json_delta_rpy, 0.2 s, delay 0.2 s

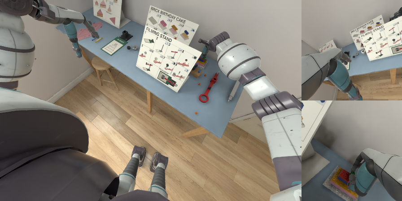R 948 -175 67, 7 7 -99, 98 -20 6, 2, tips 25 41 132, 28 71 134, 9 56 79. L 492 449 347, 0 0 -100, -100 0 0, 119, tips 21 14 152, 30 -130 154, 6 -130 154. Base. Camera 161 19 678, 39 13 -91, 31 -95 0

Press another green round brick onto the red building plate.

{"right": {"position": {"x": 0.2, "y": -0.3, "z": -1.8}, "grip": 0.00}}
